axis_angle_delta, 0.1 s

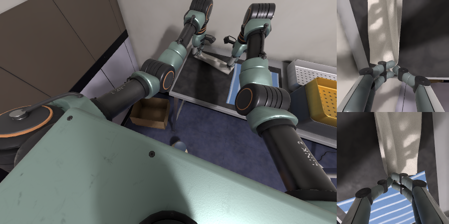R 722 -109 875, 16 -4 -99, 95 -25 16, 0, tips 0 -8 146, 12 4 146, -12 4 145. L 755 83 876, 30 -8 -95, -92 24 -31, 0, tips 0 8 145, 12 -4 146, -12 -3 146. Base. Camera 129 10 1313, 41 18 -89, 37 -93 -2

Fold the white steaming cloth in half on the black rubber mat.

right position: -0.1 0.0 -0.1; thumb: 0.0 2.8 -1.7; index: 0.0 -2.0 -1.2; middle: 0.0 -1.9 -1.1
left position: 0.0 0.1 0.2; rotation: 0.16 -0.97 -0.16 0.1; thumb: 0.0 -2.7 -1.7; index: 0.0 1.9 -1.1; middle: 0.0 2.2 -1.3
base: 0.0 0.0 0.0
